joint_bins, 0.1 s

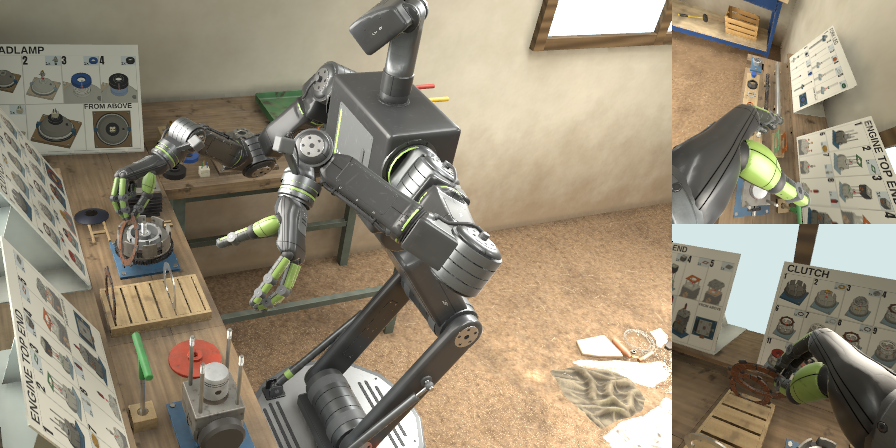R joints 25 26 -19 114 33 -61 39, 545 -107 207, 28 54 -79, 94 0 34, 0, tips 15 40 124, 24 53 125, 6 53 126, -10 41 57, -22 42 52. L joints 121 69 -94 122 -118 108 -15, 475 389 430, 79 -3 -61, 19 -94 29, 96, tips 15 12 123, 21 -106 124, 4 -106 125, -13 -107 122, -28 -104 102. Torso joints 440. Base. Camera 808 1262 1186, -40 -72 -57, -91 40 14

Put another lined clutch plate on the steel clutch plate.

116 131 132 134 120 145 124 0 128 128 128 128 128 128 128 128 128 128 128 128 128 128 128 128 128 128 128 128 128 128 255 128 128 128 128 128 128 128 128 128 128 128 128 128 128 128 128 128 128 128
